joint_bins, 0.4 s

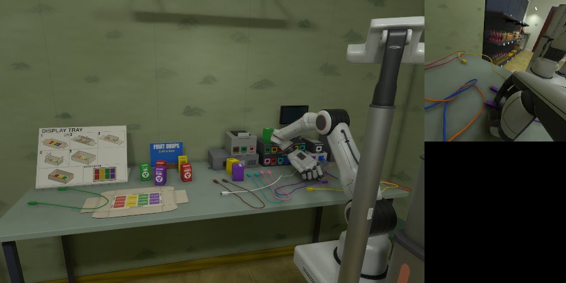R joints -2 35 83 -71 121 138, 575 -137 819, 8 -42 -90, -96 -27 4, 9, tips 25 44 155, 25 85 156, 9 64 89, -14 60 80, -32 59 72. Torso joints 344. Base. Camera -563 670 1391, 94 -21 -27, -21 -98 1

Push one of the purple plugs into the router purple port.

128 128 128 128 128 128 1 130 135 126 128 124 128 127 126 141 128 126 139 130 125 138 128 128 128 128
